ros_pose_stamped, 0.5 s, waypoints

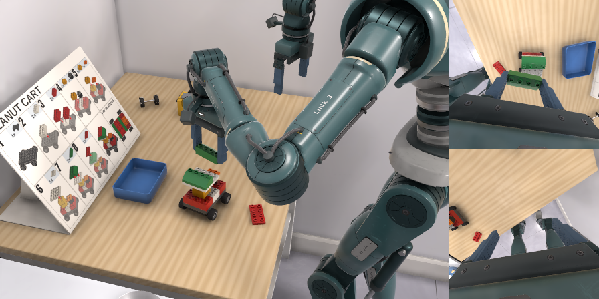R 352 14 215, 0 0 -100, 0 -100 0, 110. L 348 356 185, 0 0 -100, 100 -5 0, 63. Base. Camera -220 1039 840, 49 -64 -59, -79 -61 1
right_pose: {position: {x: 0.3525, y: 0.0143, z: 0.2146}, orientation: {x: 1.000, y: 0.000, z: 0.001, w: 0.000}}
right_gripper: {position: 0.1100}
left_pose: {position: {x: 0.3479, y: 0.3562, z: 0.1854}, orientation: {x: -0.725, y: -0.689, z: 0.000, w: 0.003}}
left_gripper: {position: 0.0627}
base: {forward: 0.0000, left: 0.0000, turn_left: 0.000}

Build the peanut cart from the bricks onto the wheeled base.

right_pose: {position: {x: 0.3523, y: 0.0142, z: 0.2141}, orientation: {x: 1.000, y: 0.000, z: 0.000, w: 0.000}}
left_pose: {position: {x: 0.3745, y: 0.3440, z: 0.1545}, orientation: {x: -0.653, y: -0.757, z: -0.002, w: 0.004}}
left_gripper: {position: 0.0507}
base: {forward: 0.0001, left: -0.0003, turn_left: 0.000}
